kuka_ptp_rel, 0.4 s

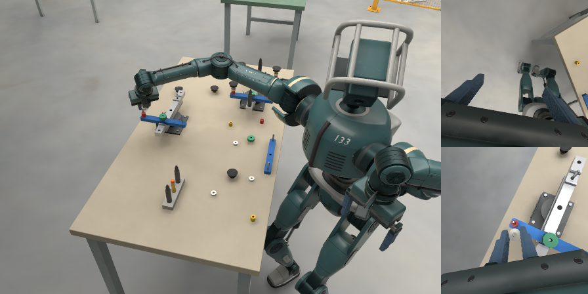R joints 112 65 -119 58 73 -87 -89, 469 -673 175, -7 -50 -86, -99 15 0, 21. L joints 3 123 30 120 -45 98 -139, 289 300 344, 0 0 -100, 0 -100 0, 110. Torso joints 405. Base. Camera 858 547 1065, -40 -63 -67, -85 53 1

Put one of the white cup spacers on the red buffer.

R: PTP_REL {A1 -0.34, A2 0.04, A3 0.10, A4 -1.13, A5 0.06, A6 0.57, A7 -0.96}
R: GRIP(0.2)
L: PTP_REL {A1 -0.01, A2 0.05, A3 0.03, A4 0.01, A5 0.04, A6 -0.02, A7 0.03}
